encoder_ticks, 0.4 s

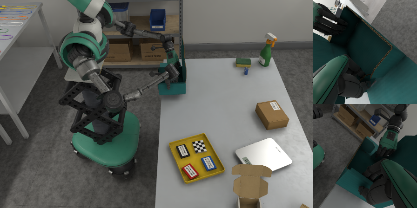R joints 53 43 -45 94 91 -81 -57, 483 -132 848, -1 0 -100, -6 100 1, 4, tips 17 40 122, 24 58 125, 5 59 125, -12 59 122, -28 60 110. L joints 39 36 -40 100 65 -62 -60, 520 88 789, 35 1 -94, -3 100 0, 0, tips 17 -43 123, 16 -54 126, 6 -45 62, -10 -43 56, -22 -42 51. Torso joints 225. Base. Camera 534 -1372 1917, -8 71 -70, 100 5 -6
2654,2537,1533,3123,3078,1128,1396,4,17,40,122,24,58,125,5,59,125,-12,59,122,-28,60,110,2489,2462,1589,3185,2789,1339,1371,0,17,-43,123,16,-54,126,6,-45,62,-10,-43,56,-22,-42,51,225,0,0,2048

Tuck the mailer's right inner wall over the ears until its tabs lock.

2642,2531,1529,3113,3069,1143,1386,0,20,70,106,20,40,116,5,47,119,-12,51,119,-27,56,109,2488,2458,1584,3176,2788,1339,1367,0,19,-78,103,25,-16,102,6,-45,62,-10,-43,56,-22,-42,51,225,0,0,2048
